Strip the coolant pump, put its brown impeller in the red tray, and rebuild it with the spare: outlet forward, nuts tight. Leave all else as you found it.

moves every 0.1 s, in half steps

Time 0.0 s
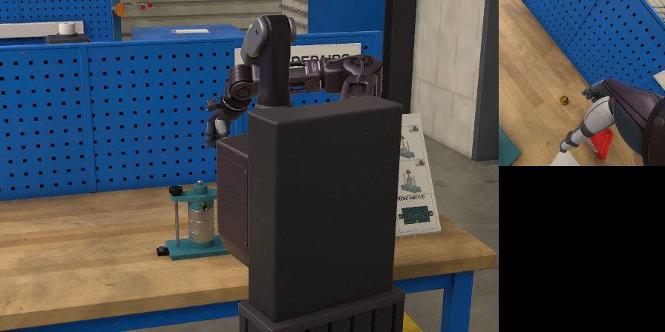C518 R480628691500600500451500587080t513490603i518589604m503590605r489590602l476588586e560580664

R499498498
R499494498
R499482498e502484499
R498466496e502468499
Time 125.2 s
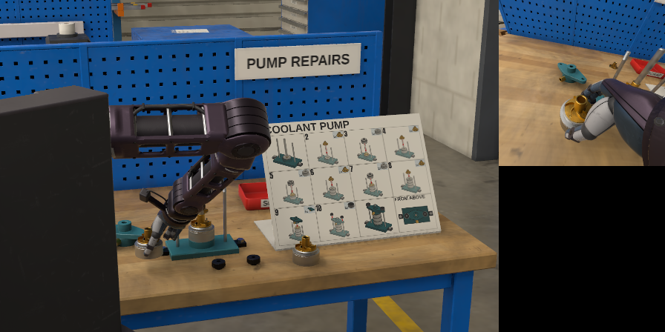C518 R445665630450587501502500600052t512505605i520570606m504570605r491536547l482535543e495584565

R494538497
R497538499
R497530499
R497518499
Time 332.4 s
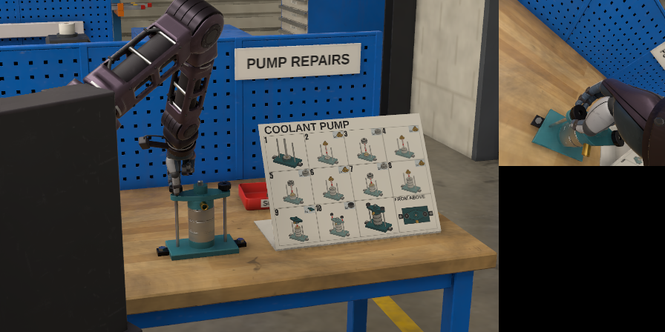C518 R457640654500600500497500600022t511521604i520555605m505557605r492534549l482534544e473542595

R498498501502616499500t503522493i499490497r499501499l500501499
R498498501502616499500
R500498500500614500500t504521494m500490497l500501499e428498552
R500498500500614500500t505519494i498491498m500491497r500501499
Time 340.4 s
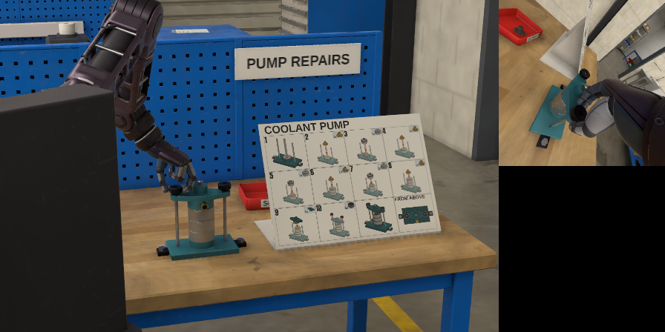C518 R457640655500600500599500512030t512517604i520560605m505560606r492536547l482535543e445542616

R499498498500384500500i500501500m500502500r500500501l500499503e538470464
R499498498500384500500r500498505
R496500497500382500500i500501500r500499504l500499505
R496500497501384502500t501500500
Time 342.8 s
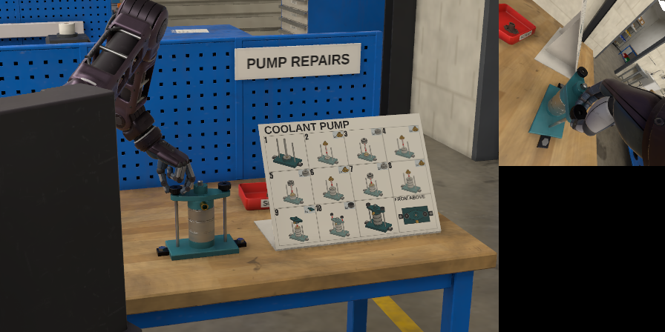C518 R457641654501600500599499485022t512521604i520556605m504556605r492534548l482534543e447544616

R497498499501578502500t502509498i499496499m500496499
R497498499501542502500t499499500i499500500m499500500r500499501l500499501e490516512
R497498499501484502500t499497500i500502500m499502500
R497498499500428500500t500496500i500503500m500504500
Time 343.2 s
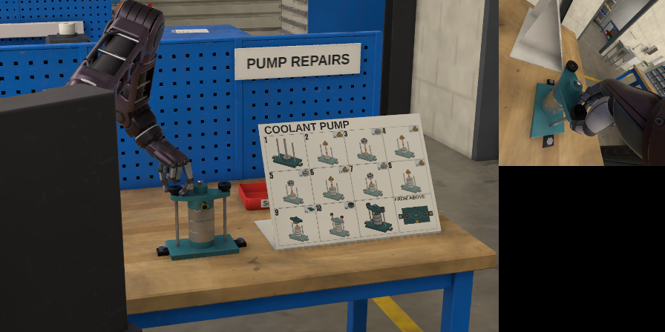C518 R457641654500600500596500472027t511519604i520559605m504558605r492533549l482533544e445546618

R500498500500394500500
R502498499500384500500
R499498498500384500500t500498500r500500501l501500501e546474462
R497498499500386500500t501499500i500501500m501500500r500500502l500500503
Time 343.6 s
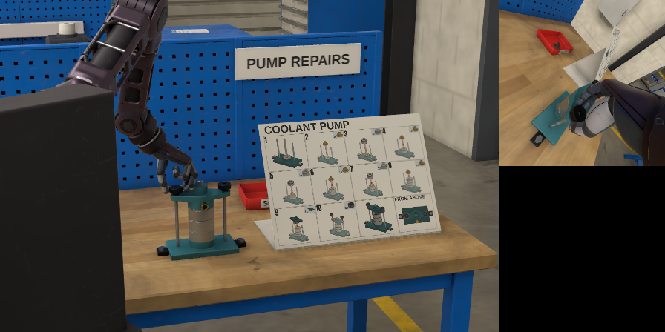C518 R457640655500600500586500551031t511516604i520560605m504561605r492533549l482533545e448539612

R497500499501384502500t501500500r500501504l500500502
R498500496500384500500i500501500m501501500l501499502
R498500496500384500500r500500502l501500501
R499498498501384502500t500502500i500498500m500498500r500500503l500500503
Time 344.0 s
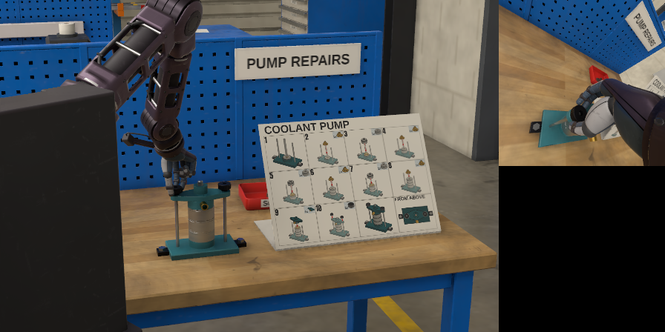C518 R457640654500600499519501598032t512517604i520561605m505562605r492533553l482532547e464538601

R500498500501384502500t500505500i500495500m500496500
R500500500502386499500m500496500
R500500500502384499500t501500500i500499500m500498500
R500500500502384499500t500506498i500498499m500498499
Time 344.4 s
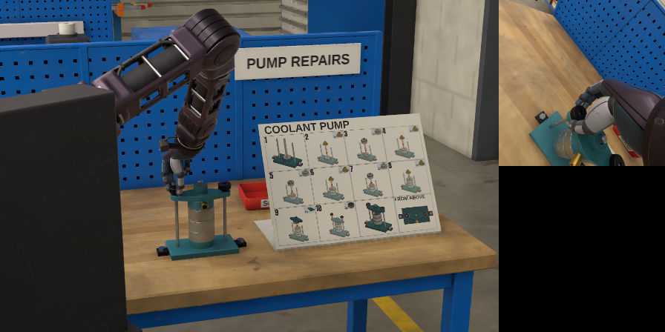C518 R457640654500600500440500580026t513519604i520558605m505558605r492534555l482533550e481549590

R500500500500420500500t501515496i499494498m500495498r500500498l501501498
R500498500500464500500t501521493i499490497m500491496
R498496501500492500500t501520495r500500497
Rt500519494i499489497m499490497l500500498
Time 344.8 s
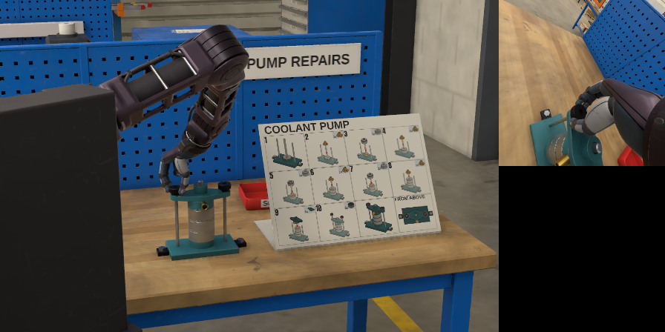C518 R457641654500600500421500561022t514522604i520557605m505557604r492534553l483534548e484556590

Rr500500498
Rr500500498l500500498
R498498501500502500500t500520494r500500498l500500498
R498498501499534498500
R496498502499578498500r500500498l500501498
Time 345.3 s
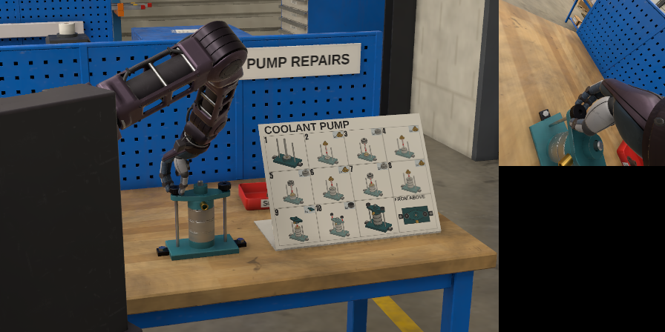C518 R457641654500600499433500574022t513522604i521556605m504556605r492534550l482534545e484554590

R496498500500606500500
R496498502502614499500
R498498501502616499500i498491498r499501499l500501499e416444551
R498498501502616499500
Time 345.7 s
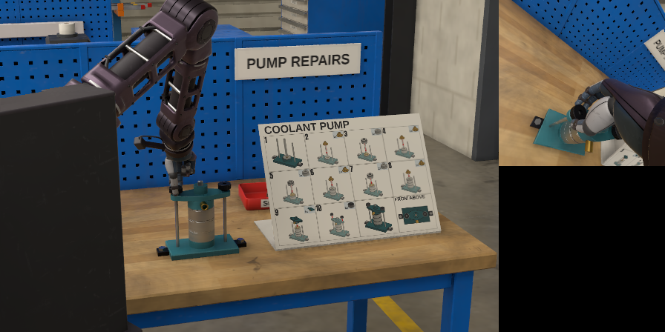C518 R457641654500600500508500600022t511521604i521555605m504556605r492534548l482535543e471541596

R498498501500614500500
R499498503500614500500t504519494i498492497m501492497r500501499
R501498502502614499500t504518495i498493498m501493497e438506549
R500498500501616497500t504517495r500501499
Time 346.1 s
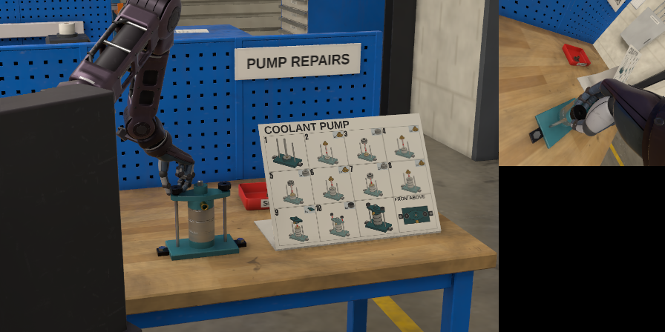C518 R457641654500600501579499561022t511521604i520555605m505557605r492535547l482535543e454538608

R500498500500616500500t504518495r500501499
R497500499499616503500
R497500499499612503500t504519494i498492497m500492497e479538534
R497498499500604500500t503517495m500493497
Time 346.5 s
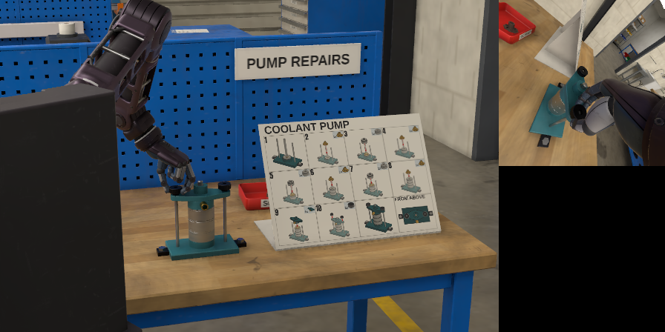C518 R457641654500600500599500484022t513522604i520556605m505557605r492536547l482535543e449544616

R497498499500578500500t501508498i499496499m500497499e477528526
R497500499501540502500t499499500i500500501m500501500
R499498498501482502500t500497500i500502500m500502500e486488499
R499498498500426500500t500495500i500503500m500503500
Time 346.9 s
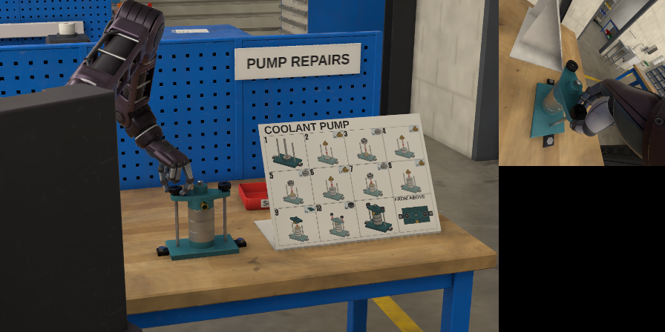C518 R457641654500600500594500465026t512520604i520558606m505559605r492536547l482535543e445547619

R500498500500394500500
R500498500500384500500m500501500e514460467
R501498497500384500500t500499500i500501500r500500501l500499501e549474460
R499498498500384500500i500501500r500498505l500498504
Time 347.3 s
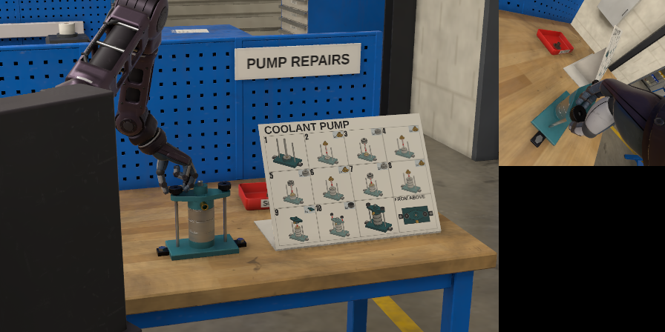C518 R457641655500600500586500551031t512517604i520561605m505560605r492536547l482535543e448539612

R496500497501384502500m500501500r500498505l500499503
R496500497500382500500r500499503l501498503
R498500496500386500500r500500502l501499503
R499498498500384500500t501502501i500497500m500498501r500500504l501499504
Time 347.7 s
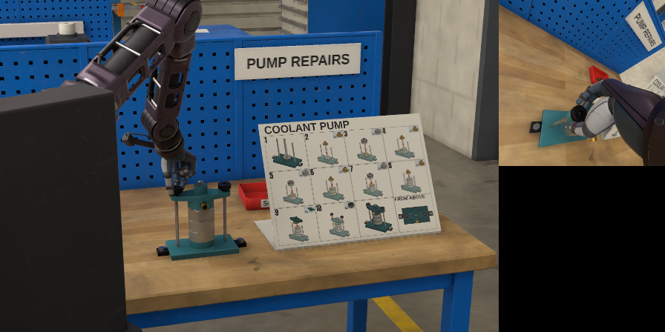C518 R457641654500600499520501598032t512516604i520561605m505561605r492534552l482533548e464538601

R500498500501384502500t501504501i500495500m500496501l500500503
R500500500503384501500t501505500i500495500m500495500
R500500500502386499500t500501500i500499500m500499500
R500500500501388497500t500508498i499497499m500497498l500500499
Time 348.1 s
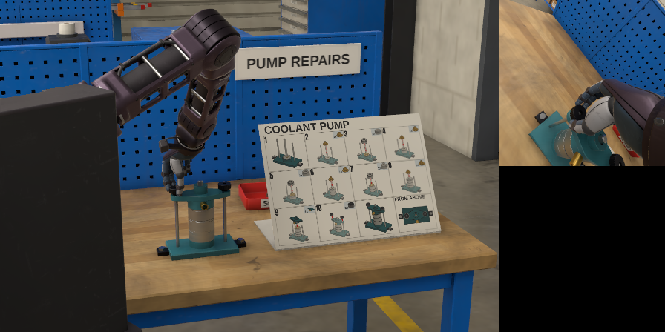C518 R457641654500600500449500586026t513519605i520557606m505558606r492534555l482533550e481549590

R500500500500452500500t501516496i499493498m500493497r500500498l500500498
R498500501500540500500t501522493i499489497m500490496l501500498
R497498499500598500500r500500497l501501498
R496498500500614500500t501522493i498489497m500490497l501501498
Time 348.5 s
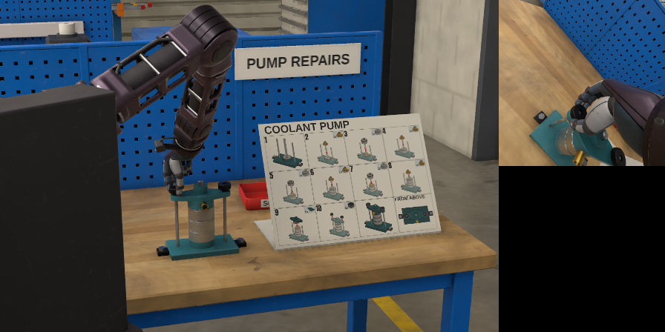C518 R457641654500600500466500594022t511522604i521556605m505557605r492534553l483533548e479547591

R496498502500616500500r500500498e414442555
R499498503500618500500t504521493r500500498l500500498
R498498501500616500500i498491497r500500498l500500498
R498498501502616499500t505519495i498492498m499491497r500500498
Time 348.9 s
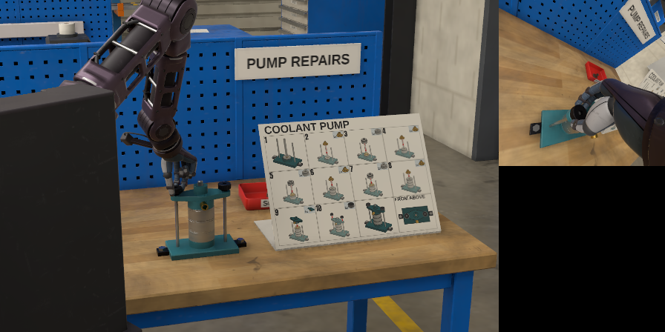C518 R457641654500600500538500592022t511521604i520555605m506557605r492534551l482533545e461538603

R500498500502616499500t504517495i499493498m499492497r500500498l500500498e435506548
R500498500500616500500t504515496i499493498m500493498r500500498
R498500501498614501500t503513496i499494498m500495498r500501498l500501499
R497500499500614500500t502512497i499495498l500501499
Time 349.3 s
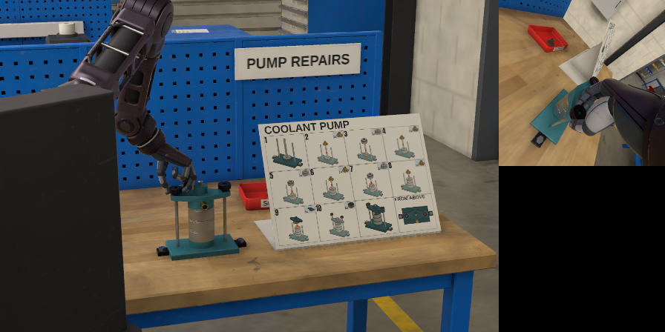C518 R457641654501600500597499524023t513521604i520556605m505556605r492534548l482534544e450541612

R497498499500612500500e482538534
R497498499501606502500t503515496i498493498m500494498e478538532
R497498499501578502500t501507498i499497499m500497499e476526524
R497498499501540502500t500499500i500501500m500501500
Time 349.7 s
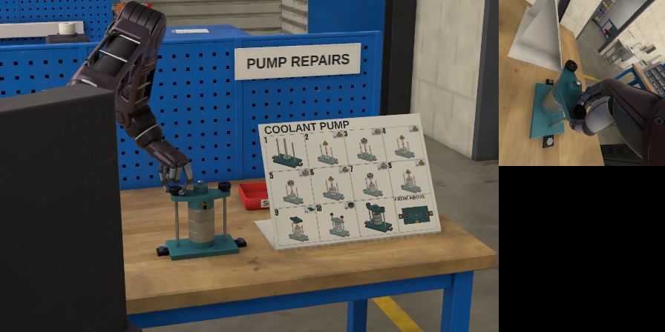C518 R457641654501600500593499464023t513521604i520556605m505557605r492535548l482534543e446547618

R497498499501484502500t500497500i500502500m500503500e488490499
R500498500500426500500t500496500i500503500m500503500
R500498500502394499500
R499498498500384500500e513460468
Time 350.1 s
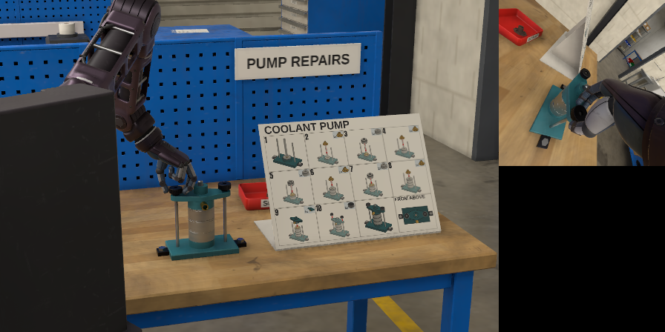C518 R457641655501600500600499501030t513517604i520560605m505560605r492535548l482534543e444542616

R499498498500384500500i500501500m500501500r500499503l500499502e549474460
R499498498500386500500i500501500l500499504
R498500496500384500500
R496500497500384500500m501501500r499501504
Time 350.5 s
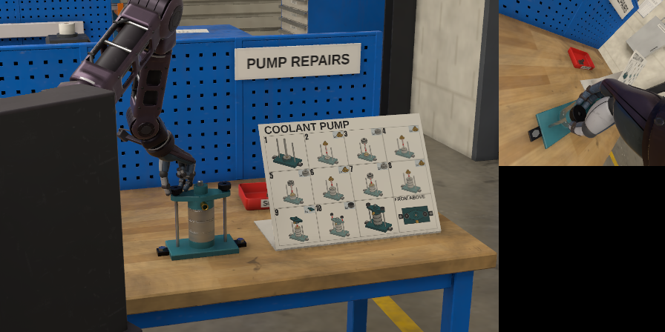C518 R457641655500600500558500582032t513517604i520561605m505561605r492534551l482533547e455538607

R496500497501384502500l500500501
R499500498501384502500t500502500i499498500m500498500r500500504l501499503
R499498498500384500500t500504500i499496500m500495500
R500498500502384499500i500496500
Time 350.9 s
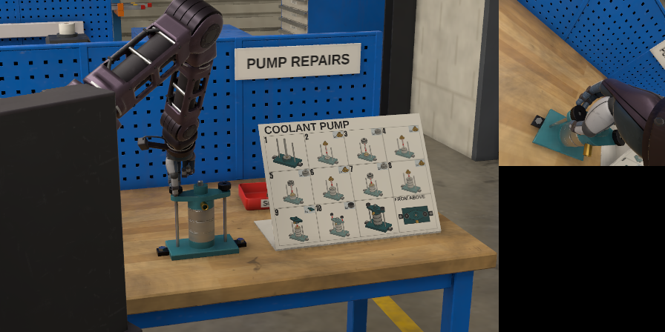C518 R457641654500600500478500598027t513519604i520558605m505559605r492534555l482532549e473542595

R500500500502384499500t500504500i500496500m500496500l500500501
R500500500500386500500i500499500
R500500500500418500500t501512498i499496499m500495498r500500498l500501499
R498500501500464500500t501520494i499491497m500491496l501500498
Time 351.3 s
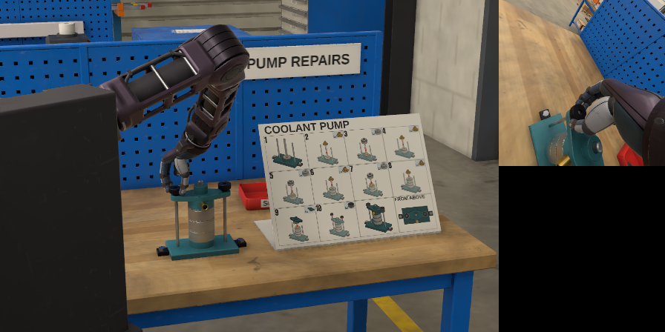C518 R457641654500600500422500563024t514520604i520557605m505557605r492534554l482533549e484556590

R497498499t501521494i499490497m500491496r500500497l501500498
Rt500522493i499488497m500489496l501500498
Rr500500498l500500498
R497498499500514500500r500500498l500500498
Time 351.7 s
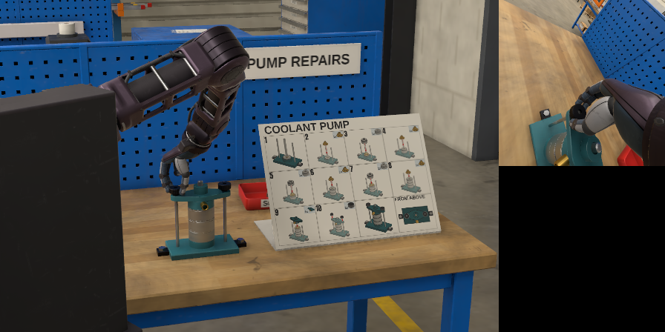C518 R457641654500600500422500563023t513521604i520556605m506556605r492534552l483533547e484556590

R497498499500554500500t501521494i498489497m499490497r500500498l500500498
R497498499500594500500t501515496i499493498m499493498r500500498
R496498500500614500500t502515496r500500498l500500498
R496498502500616500500i499493498r500500498l500501498
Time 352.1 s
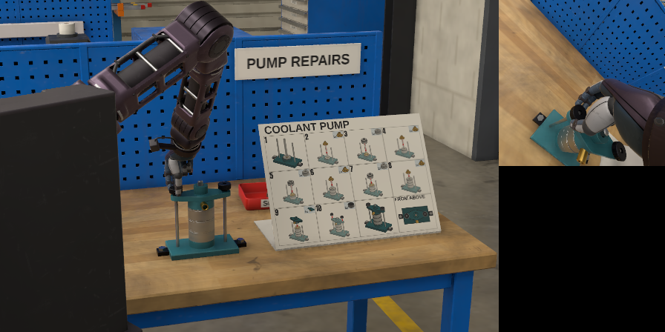C518 R457641654499600500477500597023t512521604i520556605m505557605r492534549l482533544e477546592

R498498501500616500500t503516496m500492497r500501498e407448560
R498498501501616497500
R498500501501614497500
R498498501502614499500e430500551
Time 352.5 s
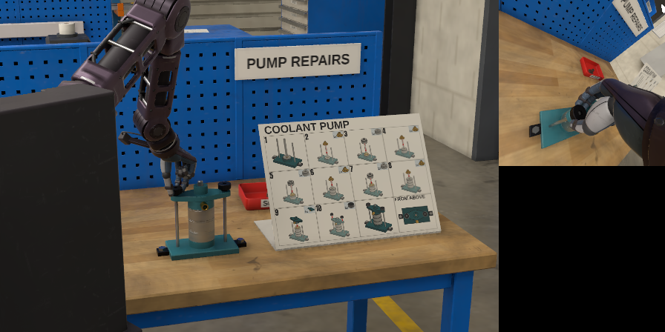C518 R457641654500600500556500583023t512520604i520556605m506556605r492534548l482534543e458537605

R500498500500616500500r499501499l500501499
R500498500500616500500
R497498499500614500500
R497498499501614502500
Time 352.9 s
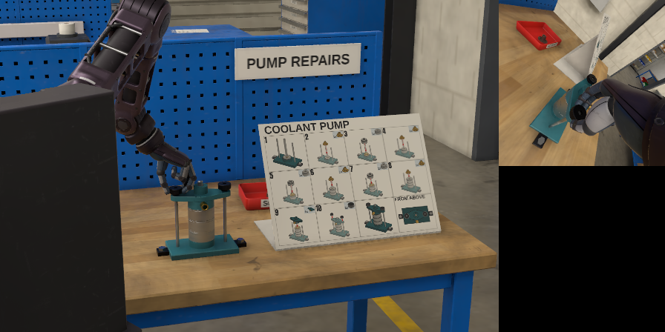C518 R457641654501600500599499514023t511521604i520556605m506557605r491535547l482535543e449541613

R497498499501610502500e486542533
R497498499501594502500t503511498i499496499m499494498r500501500e475534529
R496498497500560500500t501502500i500499500m500499500r500501500e476520519
R497498499500516500500t501498500i500502500m500502500r500499500
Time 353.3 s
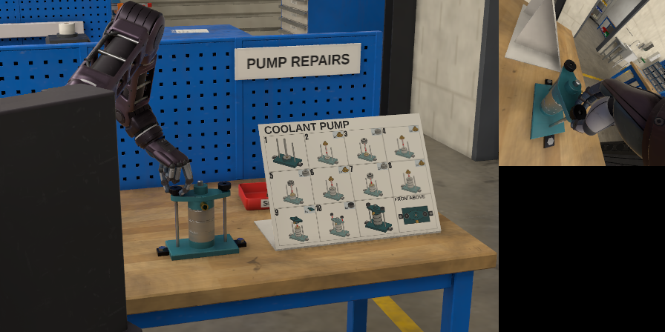C518 R457641654501600500591499460024t510521605i521557605m505558606r491536547l482535542e445547619

R497498499500454500500t501496500i500503500m501503500r500499500e489480492
R500498500501408502500t501495500i500503500m500504500
R499498498500386500500
R501498497500384500500t501498500i500502500r500500502l500500501e538470464
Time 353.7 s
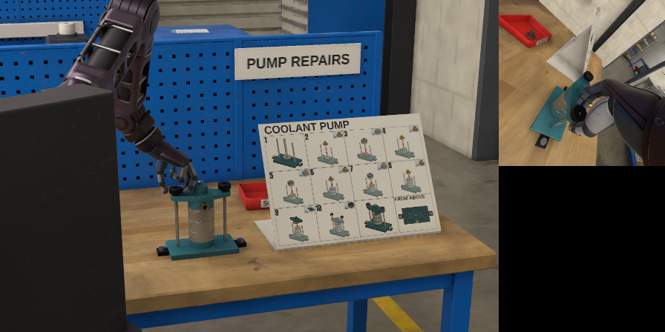C518 R457641655501600500598499522032t511516605i521560605m505562606r492535547l482535542e443541615

R499500498500382500500t501500500i499501500r500499503l500499502e563480460
R499500498500384500500t501507500i499495500m500494499r500499508l500498507
R498500496500384500500t501506500i499495500
R496500497500384500500t500503500
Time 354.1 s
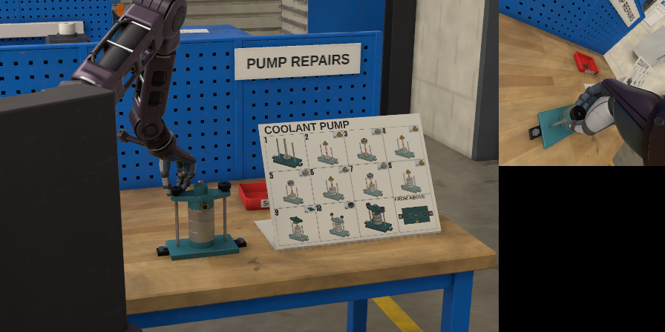C518 R457641655500600500549500587025t513519605i520557605m505558605r492534555l482533549e457538606

R499500498500384500500t500505499i500500499m500500499
R501500497500410500500t500513497i499496499m500496498r500500498l501500499
R501500497500494500500t501521494i499492498m499492497l501500498
R498498501500574500500t500520493i499490497m499491497e440484541
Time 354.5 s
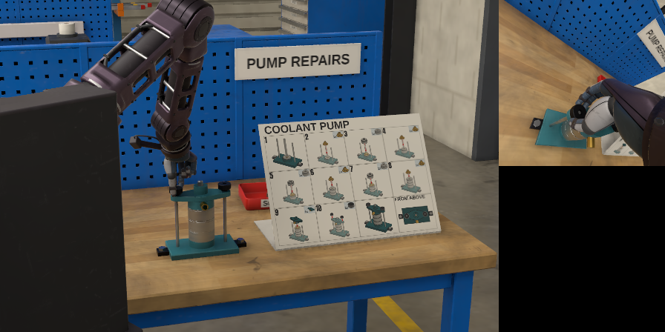C518 R457641654499600500518501598023t514522604i520557605m505558605r492534553l482533548e468540598

R496498502502610499500t500521493i499488496m500489496r500500498l501500498
R497500504502616499500r500500498l501500498
R501498502500616500500t506521493i498490497r500500498e445514545
R502498499500618500500t509522493r500500498l500500498
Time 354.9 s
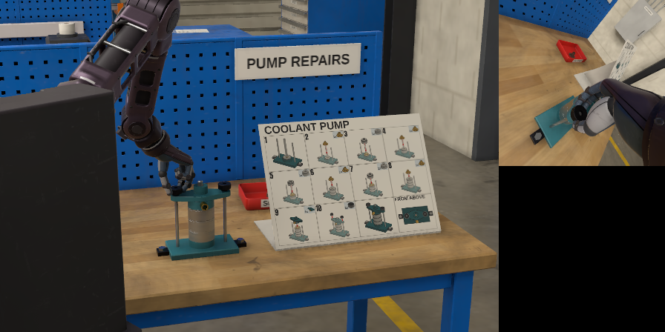C518 R457641655500600500578500562021t507521604i521554604m506557604r492534552l483533546e454539609

R501498497500618500500
R500498496500616500500t510522493r500500498l500500498e477538537
R500500496498612501500t511521494i498492498m499489497r500500498l500501499e476538535
R497498495498596501500e467530531
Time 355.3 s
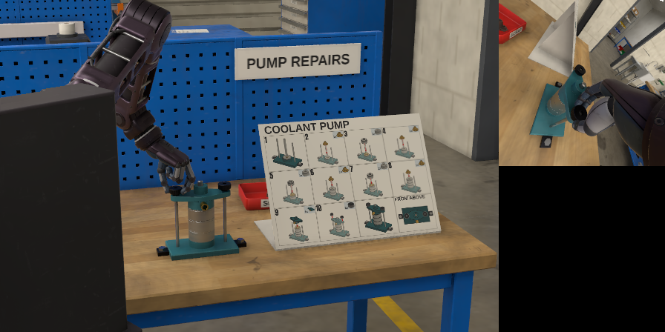C518 R457641655500600500597500476022t508522604i521555605m506557605r492533549l482533544e448546616

R497498495500562500500t512519494m498490497r500501498l500501499e468518521
R497498499502528499500t513518495i497492498m499491497
Rt512514496i497492498m499495498l500501499
R498500501501502502500t509511497i497493498m500496498r500501499
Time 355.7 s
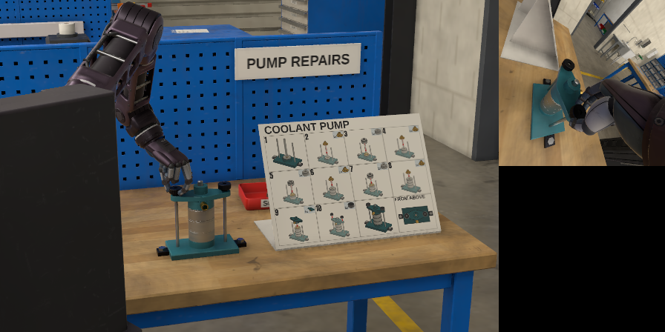C518 R457641654501600500590499457022t514522604i520557605m505557605r492534548l482534543e444548619

Rt505510497i498494498
Rt504512497i498491498m500494498r499501500
Rt504516496i498490497m500492497
Rt501507499i499495499m500496499r500501500
Rt500499500i500501500m500501500r501500500
Rt500497500i500503500m500503500
Rt501496500i500504500m500504500
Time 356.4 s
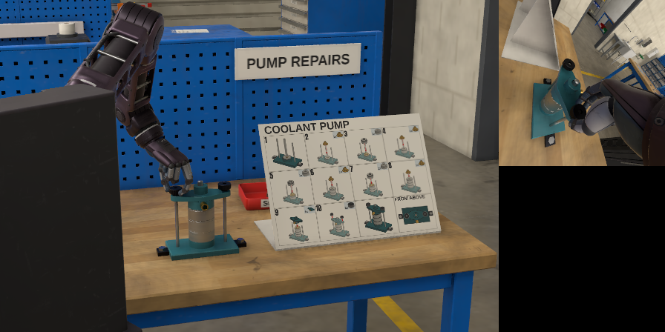C518 R457641654500600500590500457027t514520604i520560605m504559605r492535547l482535543e445548619

hold
R499498498m500502500
R499490498t499495500i500505500m500504500r499500502l500500502
R501478497i500504500m501504500r499499503l500499503
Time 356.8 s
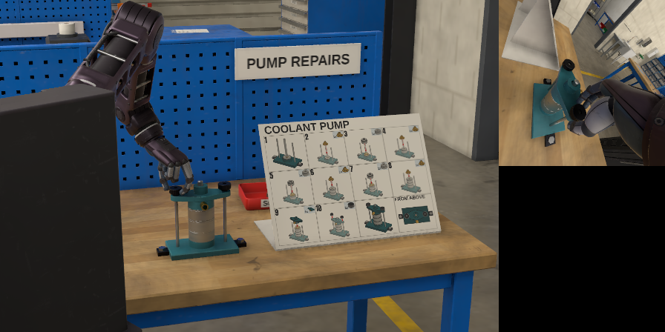C518 R457640655500600500590500457035t514515604i520564605m504563605r492535548l482535544e445547619

R501470497t498496500r500498504l500498505
R501468497r500499505l500499503e495480491
R498472496500492500500l500500503
R498478496500484500500r500501503
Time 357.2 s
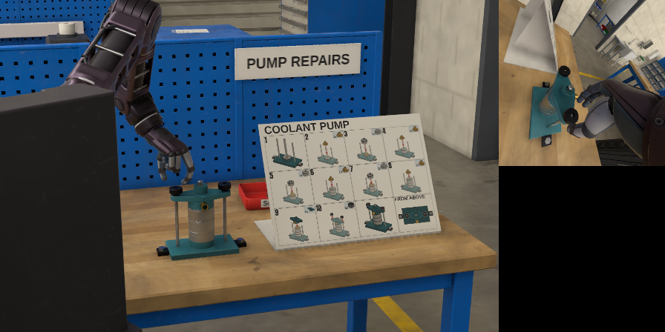C518 R457634654500600500591500459040t513513604i520565605m505565605r492534553l482533548e444543617

R500480496499476498500r500500502
R502478495499468498500
R502474492500464500500l501499501
R502474487500462500500e518472470
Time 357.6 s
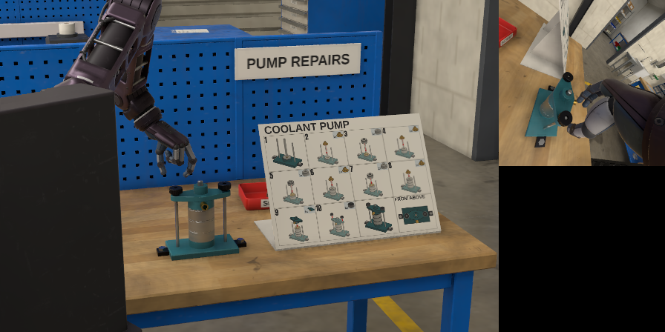C518 R458629653500600500598500483040t513513604i520565605m505565605r492534555l482533549e445537612

R502476487500466500500e530480471
R502482490500472500500e528488476
R502486492500472500500e528490476
R502486492500468500500e534494475
